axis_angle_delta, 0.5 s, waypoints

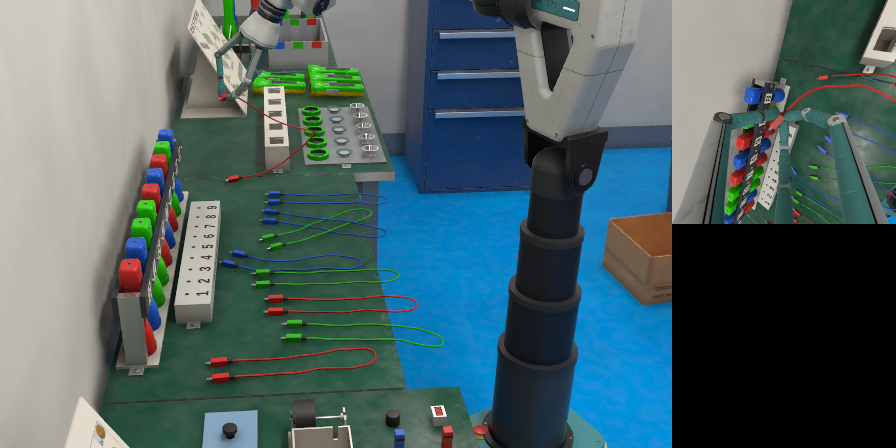R 422 -625 251, 41 -24 -88, -69 55 -47, 6, tips 0 -14 199, 6 4 197, -6 4 198. Base. Camera 1041 1111 863, -41 -79 -45, -89 46 0

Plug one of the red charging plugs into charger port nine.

position: 2.9 4.1 -1.5; rotation: -0.73 -0.16 0.67 46.2; gripper: 2.1; thumb: 0.0 2.7 -1.1; index: -1.1 -2.0 -0.8; middle: 1.2 -2.2 -0.9
base: 0.0 0.0 0.0
